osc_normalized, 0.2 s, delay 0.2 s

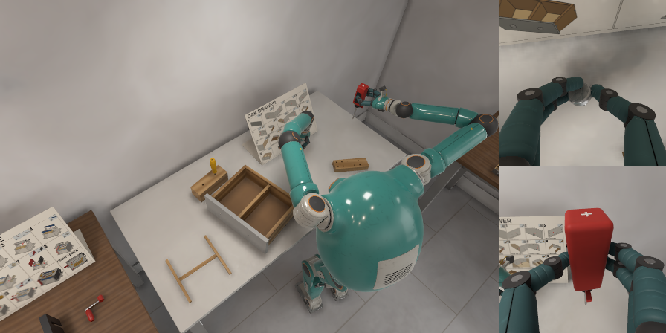R 550 -328 335, 92 26 -29, 28 -96 3, 34, tips 0 -21 142, 12 30 148, -12 30 148. L 562 -24 47, -2 6 -100, 9 -99 -6, 16, tips 0 18 145, 12 -7 142, -12 -23 147. Base. Camera -384 637 1403, 56 -22 -80, -38 -92 -2

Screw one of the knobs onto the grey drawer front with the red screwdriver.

[0.000, 0.000, 0.000, 0.000, 0.000, 0.000, 0.69, 0.000, 0.000, 0.000, 0.000, 0.000, 0.000, 0.000, 0.000, 0.000, -0.044, 0.087, 0.000, 0.092, 0.052, -0.367, 0.98, 0.000, 0.000, 0.000, 0.000, 0.000, 0.000, 0.000, 0.000, 0.000, 0.000, 0.000, 0.000]
